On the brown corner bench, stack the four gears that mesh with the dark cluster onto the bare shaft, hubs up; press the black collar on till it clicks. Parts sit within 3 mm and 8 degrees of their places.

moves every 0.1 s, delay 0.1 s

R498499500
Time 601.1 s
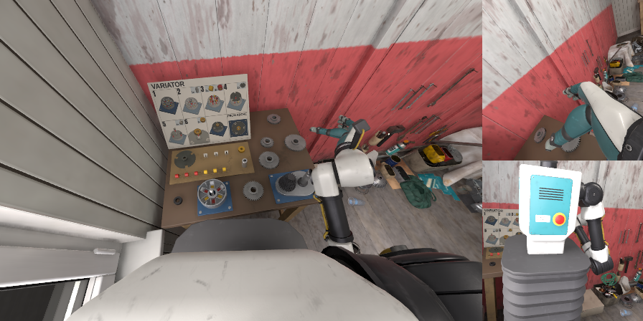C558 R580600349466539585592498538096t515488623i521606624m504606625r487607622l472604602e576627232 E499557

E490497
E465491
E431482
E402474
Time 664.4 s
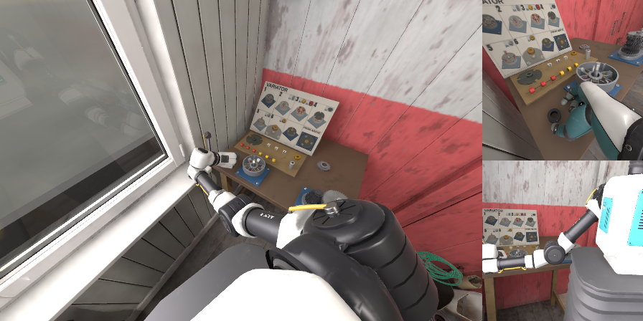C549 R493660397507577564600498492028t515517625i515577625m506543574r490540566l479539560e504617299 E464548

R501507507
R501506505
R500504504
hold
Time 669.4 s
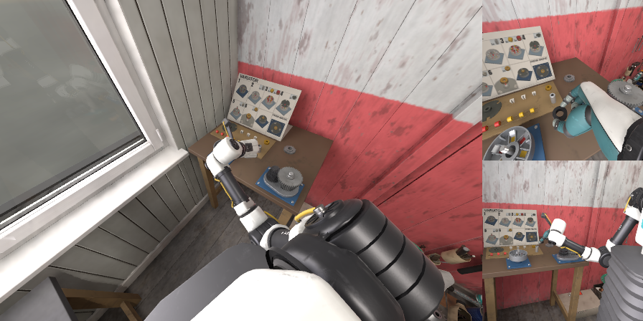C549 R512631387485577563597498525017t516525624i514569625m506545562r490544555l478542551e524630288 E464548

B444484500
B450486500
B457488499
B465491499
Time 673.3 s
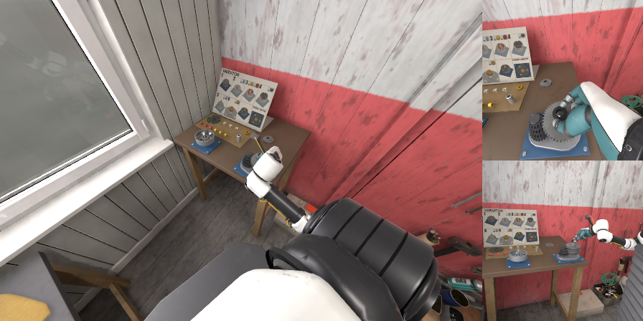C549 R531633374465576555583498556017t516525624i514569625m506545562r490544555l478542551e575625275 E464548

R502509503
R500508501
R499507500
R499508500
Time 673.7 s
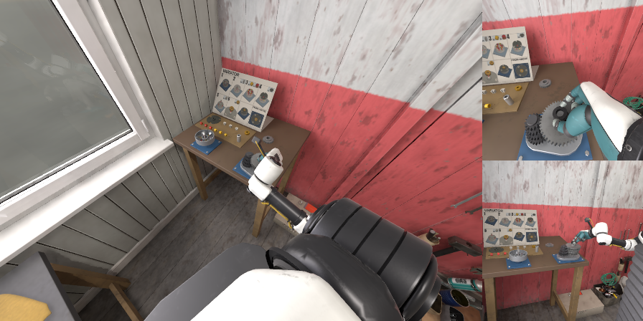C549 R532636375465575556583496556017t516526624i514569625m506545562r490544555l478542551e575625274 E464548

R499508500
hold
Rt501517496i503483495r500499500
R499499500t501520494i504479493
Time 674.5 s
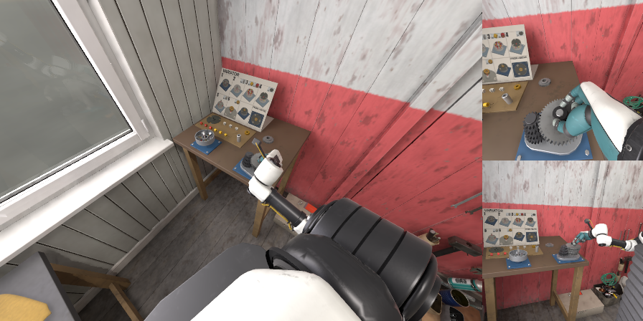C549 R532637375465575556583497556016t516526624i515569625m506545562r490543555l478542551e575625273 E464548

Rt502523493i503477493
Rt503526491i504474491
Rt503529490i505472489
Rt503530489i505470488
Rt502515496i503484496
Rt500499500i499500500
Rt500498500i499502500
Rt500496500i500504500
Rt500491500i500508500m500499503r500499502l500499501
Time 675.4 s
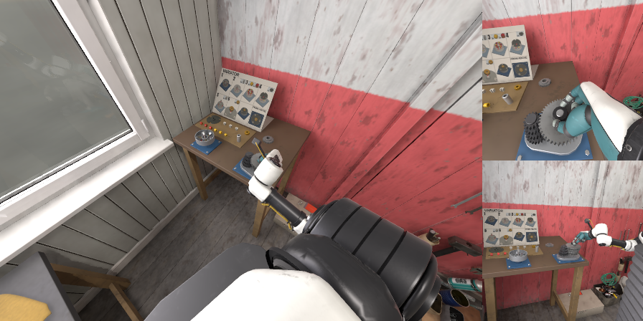C549 R532637375465575556583496556019t515524624i514571626m506545562r490543555l478542551e575625273 E464548

R499500500500500500500t500491500i500508500m500499506r500498506l501497503
Rt500494500i500504500r500499504l501498505
Rt500498500m500500506r500499503
R499499499m500500506r500499505l500500502
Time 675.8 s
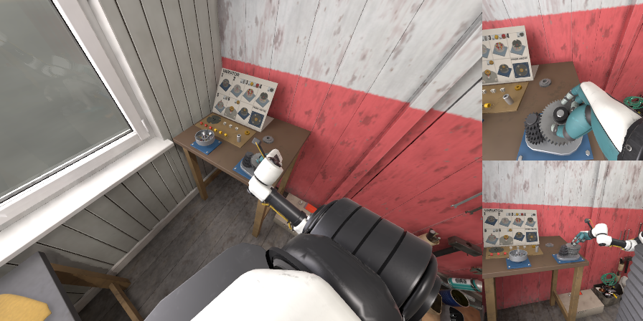C549 R532637375465575556583496556031t515516624i515578626m506544568r490541560l479539555e575625273 E464548

Rl500500502
R499493498m500500503r500500504
R498483497l500500502
R498470493501500501500l500500502
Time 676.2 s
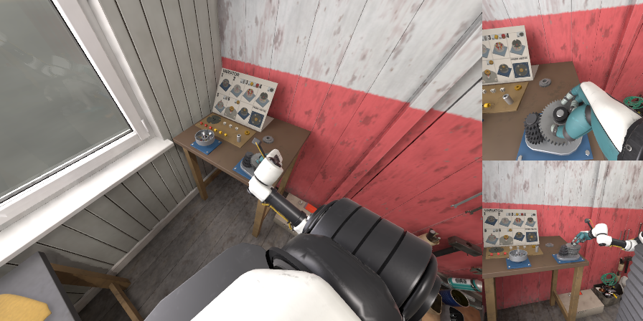C549 R532636375465575556583496556031t515515624i515578626m506544573r490540565l479539557e576624274 E464548

R496458488502500503500r500500501
R496451483502500504500l501500502
R495448481502500504500
R495454482
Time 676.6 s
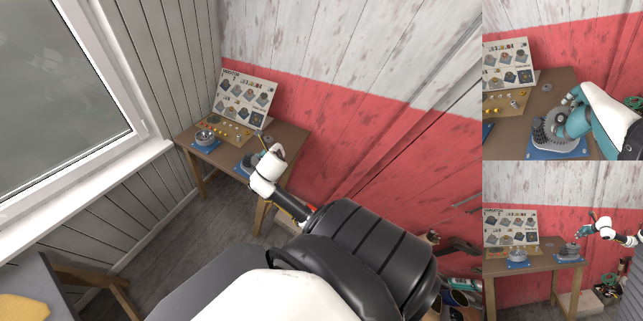C549 R531620370462572558583498556031t515515624i515578626m506544574r490540566l479539559e581620279 E464548

R495463486501500502500
R496477491
R497489496
hold
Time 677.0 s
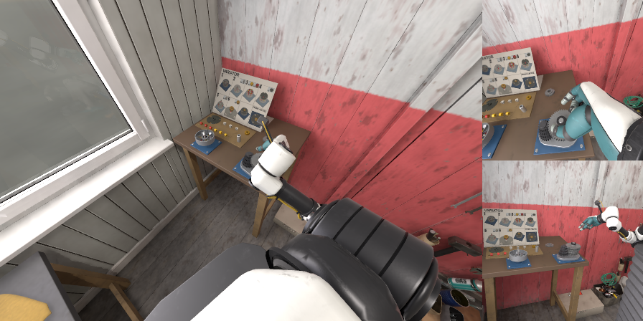C549 R530607365460570559583500556031t515515624i515578626m506544574r490540566l479539560e582618284 E464548

hold
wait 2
R497499500
R496499500
hold
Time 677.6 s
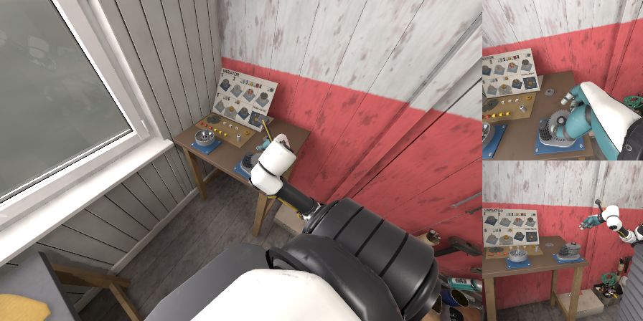C549 R530607365460570559583500556031t515515624i515578626m506544574r490540566l479539560e580619284 E464548

hold
hold
hold
hold
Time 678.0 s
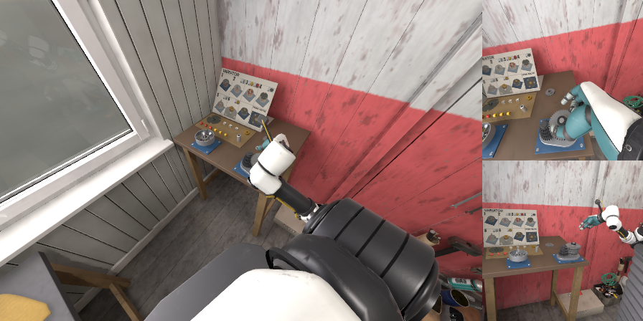C549 R530607365460571559583500556031t515515624i515578626m506544574r490540566l479539560e580620284 E464548

hold
hold
hold
hold
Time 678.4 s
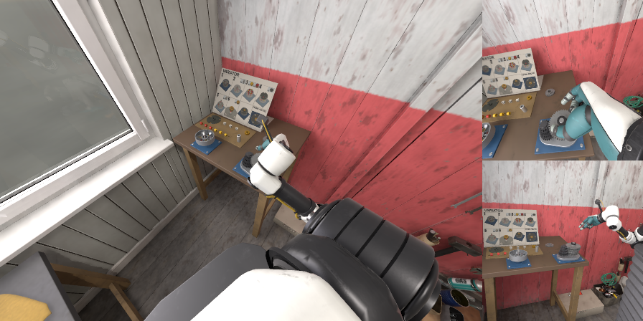C549 R530607365460571559583500556031t515515624i515578626m506544574r490540566l479539560e580620284 E464548

hold
hold
hold
hold
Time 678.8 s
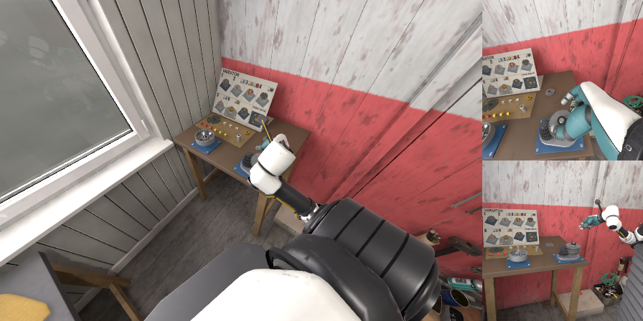C549 R530607365460571559583500556031t515515624i515578626m506544574r490540566l479539560e580620284 E464548

done
